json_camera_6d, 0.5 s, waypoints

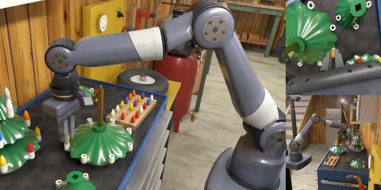R -201 108 726, -9 89 46, -41 39 -83, 12. Base. Camera 529, 9 -88 -46
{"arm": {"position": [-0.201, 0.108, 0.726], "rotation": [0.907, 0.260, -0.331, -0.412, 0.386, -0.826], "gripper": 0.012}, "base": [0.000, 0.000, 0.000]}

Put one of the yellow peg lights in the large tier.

{"arm": {"position": [-0.200, 0.121, 0.732], "rotation": [0.906, 0.264, -0.331, -0.413, 0.386, -0.825], "gripper": 0.008}, "base": [0.000, 0.000, 0.000]}
